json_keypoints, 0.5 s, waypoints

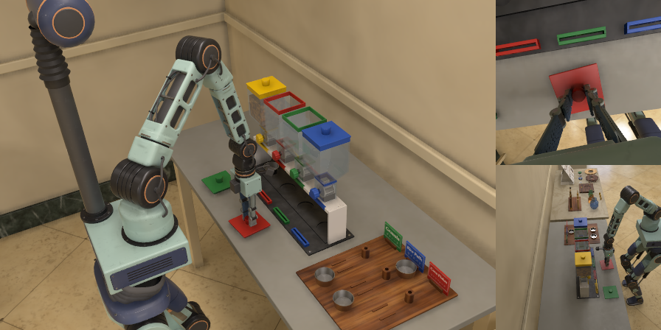R 382 159 785, -1 0 -100, 10 -99 0, 28. Base. Camera -153 -1119 1945, 32 76 -57, 89 -44 -8
{"arm": {"points": [382.8, 159.6, 904.9, 379.5, 182.9, 784.8, 384.3, 135.6, 784.9]}, "base": [0.0, 0.0, 0.000]}

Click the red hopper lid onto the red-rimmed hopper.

{"arm": {"points": [385.8, 160.7, 930.8, 383.8, 170.8, 810.8, 385.9, 149.9, 810.9]}, "base": [0.2, 0.2, 0.000]}
